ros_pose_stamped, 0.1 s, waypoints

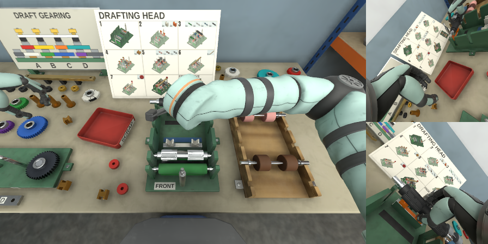R 497 3 124, 23 0 -97, 97 1 23, 19, tips 12 23 104, 17 54 105, 3 55 105. L 418 347 192, 0 0 -100, -90 43 0, 30, tips 12 -18 104, 17 -61 105, 3 -61 105. Base. Head 0 42. Camera 198 2 459, 56 0 -83, 0 -100 0
right_pose: {position: {x: 0.4968, y: 0.0029, z: 0.1244}, orientation: {x: 0.698, y: 0.707, z: 0.080, w: 0.081}}
right_gripper: {position: 0.0187}
right_thumb: {thumb_x: 0.0123, thumb_y: 0.0231, thumb_z: 0.1044}
right_index: {index_x: 0.0174, index_y: 0.0539, index_z: 0.1049}
right_middle: {middle_x: 0.0030, middle_y: 0.0549, middle_z: 0.1049}
left_pose: {position: {x: 0.4179, y: 0.3471, z: 0.1923}, orientation: {x: -0.535, y: 0.845, z: 0.000, w: 0.002}}
left_gripper: {position: 0.0301}
left_thumb: {thumb_x: 0.0123, thumb_y: -0.0181, thumb_z: 0.1040}
left_index: {index_x: 0.0173, index_y: -0.0609, index_z: 0.1052}
left_middle: {middle_x: 0.0029, middle_y: -0.0607, middle_z: 0.1049}
base: {forward: 0.0000, left: 0.0000, turn_left: 0.000}
head: {pan: 0.002, tilt: 0.734}

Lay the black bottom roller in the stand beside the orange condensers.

right_pose: {position: {x: 0.4990, y: 0.0043, z: 0.1208}, orientation: {x: 0.707, y: 0.697, z: 0.064, w: 0.095}}
right_gripper: {position: 0.0038}
right_thumb: {thumb_x: 0.0148, thumb_y: 0.0447, thumb_z: 0.0971}
right_index: {index_x: 0.0173, index_y: 0.0416, index_z: 0.1001}
right_middle: {middle_x: 0.0033, middle_y: 0.0481, middle_z: 0.1021}
left_pose: {position: {x: 0.4173, y: 0.3468, z: 0.1926}, orientation: {x: -0.535, y: 0.845, z: 0.003, w: -0.001}}
left_gripper: {position: 0.0302}
left_thumb: {thumb_x: 0.0124, thumb_y: -0.0182, thumb_z: 0.1040}
left_index: {index_x: 0.0173, index_y: -0.0602, index_z: 0.1052}
left_middle: {middle_x: 0.0030, middle_y: -0.0597, middle_z: 0.1048}
base: {forward: 0.0003, left: 0.0001, turn_left: 0.001}
head: {pan: -0.009, tilt: 0.717}
